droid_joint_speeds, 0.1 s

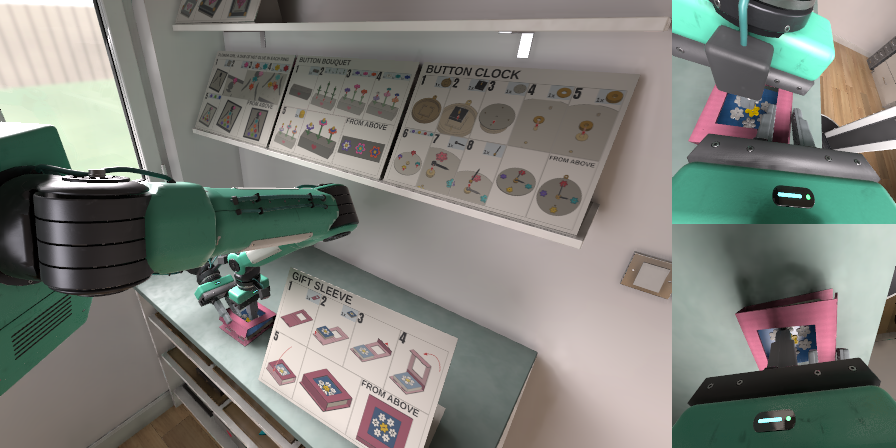R joints 72 30 -119 88 72 -53 6, 533 -169 31, 0 1 -100, -89 47 1, 0. L joints 45 6 -75 52 -71 67 -87, 498 -123 52, -47 -69 -55, -88 45 18, 24. Torso joints 848. Base. Camera -210 -577 786, 86 18 -48, 20 -98 0

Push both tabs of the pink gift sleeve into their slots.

[0.00, 0.00, 0.00, 0.00, 0.00, 0.00, 0.00, 1.00, 0.00, -0.03, 0.02, -0.07, 0.01, 0.02, -0.07, 0.87, 0.000, 0.000, 0.000, 0.00]
